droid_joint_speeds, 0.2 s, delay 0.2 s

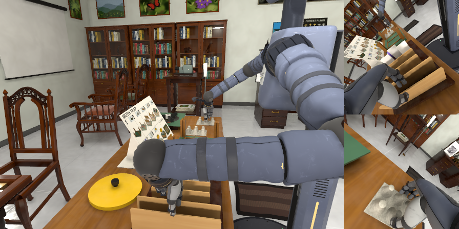R joints 48 68 -83 84 -144 68 -63, 463 -554 10, 0 0 -100, 21 -98 0, 63, tips 15 5 124, 21 82 125, 4 85 126, -12 82 122, -27 84 111. L joints -32 66 26 93 107 -83 -92, 325 484 120, 0 0 -100, -18 98 0, 19, tips 15 -30 124, 24 -64 126, 6 -64 125, -10 -40 66, -21 -39 60. Torso joints 739. Base. Camera 167 881 501, 35 -89 -30, -93 -36 -2

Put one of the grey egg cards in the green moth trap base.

[0.00, 0.00, 0.00, 0.00, 0.00, 0.00, 0.00, 0.52, -0.001, 0.048, -0.005, 0.000, -0.020, 0.000, 0.000, -0.013, 0.000, 0.000, -0.006, 0.000, 0.000, 0.000, 0.000, 0.00, 0.00, 0.00, 0.00, 0.00, 0.00, 0.00, 0.80, 0.000, 0.000, 0.000, 0.000, 0.000, 0.000, 0.000, 0.000, 0.000, 0.000, 0.000, 0.000, 0.000, 0.000, 0.000, 0.000, 0.000, 0.000, 0.00]
